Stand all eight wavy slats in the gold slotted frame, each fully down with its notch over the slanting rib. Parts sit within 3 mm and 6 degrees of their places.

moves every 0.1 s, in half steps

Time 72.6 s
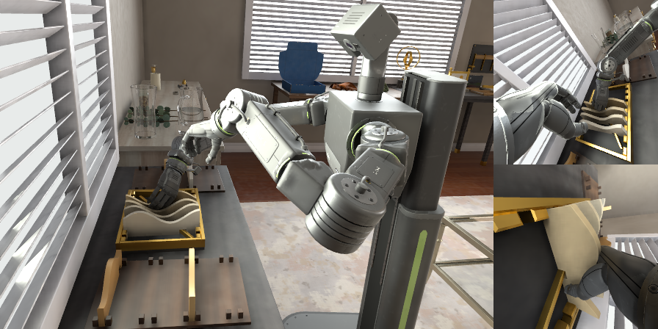C521 R443634501440580491526509404015t512524605i517553605m502550604r489553601l477554592e517582580 L479578463484596524576527441026t512480604i518441605m503442605r489441602l477440592e548567379

R513466493t501499499i502505499m501513501r500502501l500504500 L472504468511488492500
R513432496504502502500t500495500i501509499m501518501r500506500l500506500 L450508443520480488500
R514402498501506498500i501509499m503517501 L432514425527474482500
R516380504494514490500t500497500i500502501m501503501r500504500e486454479 L420526415531470480500
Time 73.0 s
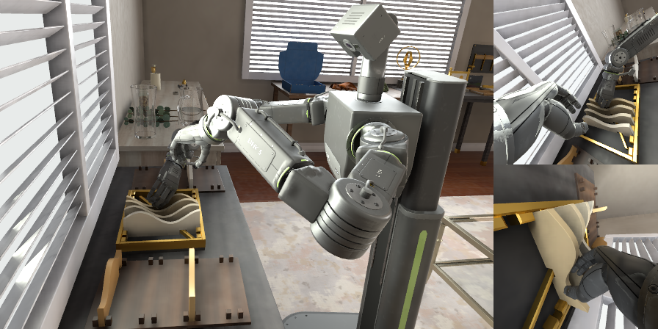C521 R443629500441580492526509404027t513522605i518559604m503564605r489557602l477558592e517578581 L474579457487595529581527448026t512480604i518441605m503442605r489441602l477440592e550568378

R522372505487524482500i500498501m500493501e487448482 L416536413533468479500
R530370506480530477500e488446485 L417548411533466479500
R537370507478534473500m499494500 L419556412533466479500
R544372511478536473500 L422564416531464478500
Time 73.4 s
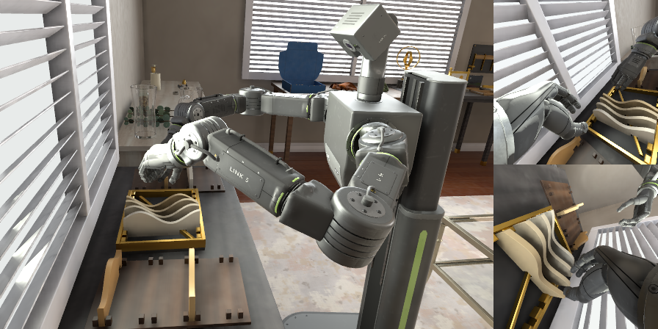C521 R446607502449586494511499401026t513520604i518559605m503560606r489559602l477560592e518567585 L459586441493588546592523470026t512480604i518441605m503442605r489441602l477440592e551571377

R550376512478536473500 L424570419531466478500
R558380514478536473500 L428578421531464478500
R563384518476536472500e505456503 L434584426533466479500
R567388523476536472500e510456507 L440586436533468479500
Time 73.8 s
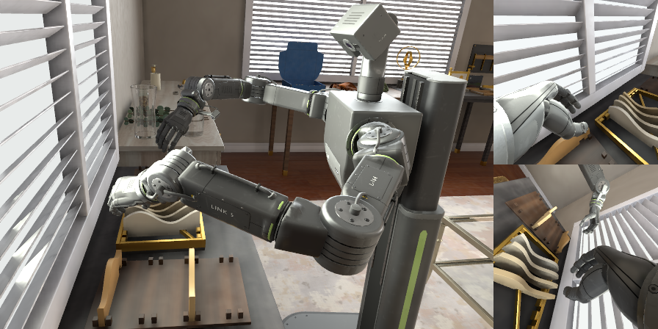C521 R454587504460591491489486402026t513520604i518559605m503559605r489559602l477560592e522558591 L446597429494580560599514491026t512480604i518441605m503442605r489441602l477440592e549576379

R572392525476536472500e513454509 L449584450530472481500
R576396527478536473500 L459576461524476483500
R579398529478536473500 L471566474521480486500
R579404529478536473500 L483548489516486490500
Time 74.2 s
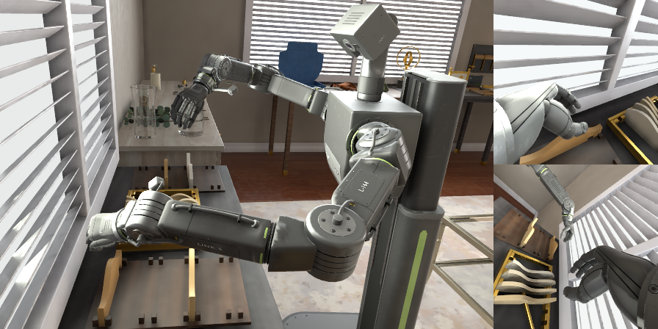C521 R465571507472595486468477408026t513520604i518559605m503559605r489559602l477560592e529550598 L438609420493570571600504506026t512480604i518441605m503442605r489441602l477440592e545582383

R577412530479534476500 L495532502510490494500
R570424526480528477500 L501514512
R558438523485522481500
R544456515489516486500
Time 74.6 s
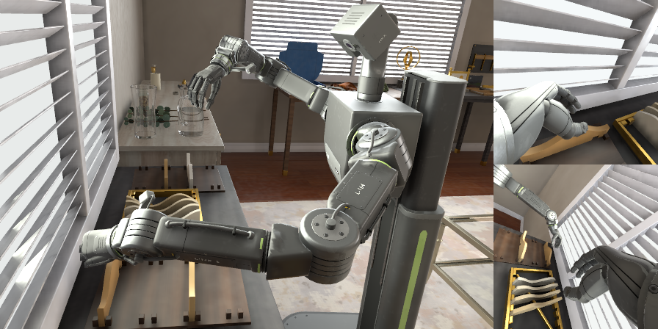C521 R476558511481596480450473418026t513520604i518559605m503559605r489559602l477560592e535545604 L436614418491567574599500513026t512480604i518441605m503442605r489441602l477440592e544584384

R530472511491512491500
R519484507
hold
hold
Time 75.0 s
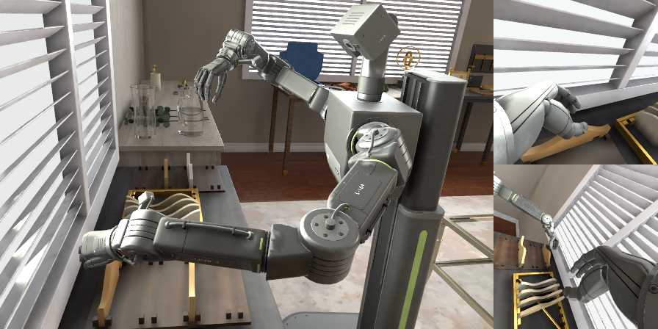C521 R479554512484596477444472422026t513520604i518559605m503559605r489559602l477560592e537544605 L435615418491567574599499513026t512480604i518441605m503442605r489441602l477440592e544584384

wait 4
R503502504 L511490523
hold
hold
R505500503
hold
hold
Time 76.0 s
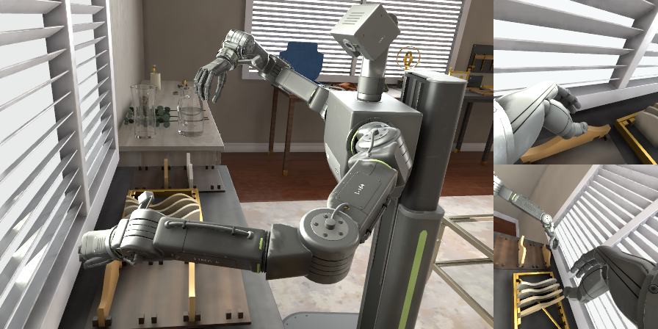C521 R479554513484596477444472422026t513520604i518559605m503559605r489559602l477560592e537544606 L435615418491567574599499513026t512480604i518441605m503442605r489441602l477440592e544584384

L512508524500506504500
L511528526
L513546527
L511552526t500498500i500502500m500502500r500502500l500502500e452534550
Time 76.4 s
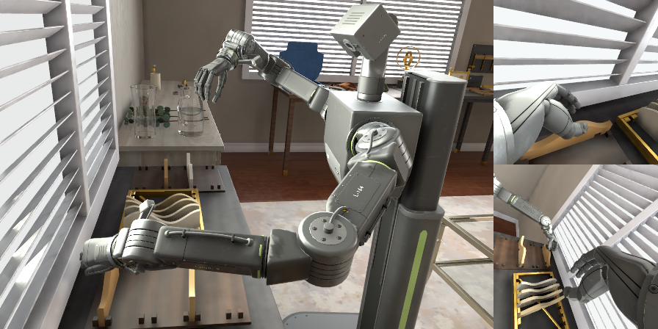C521 R479554513484596477444472422026t513520604i518559605m503559605r489559602l477560592e537544606 L435620418491567574599500512026t512480604i518441605m503442605r489441602l477440592e544586385

L511544526t500496500i500504500m500504500r500505500l500505500
L511530526501506503500t500496500
L511514526t500496500i500504500m500504500r500505500l500505500
Lt500497500i500504500m500504500r500505500l500506500
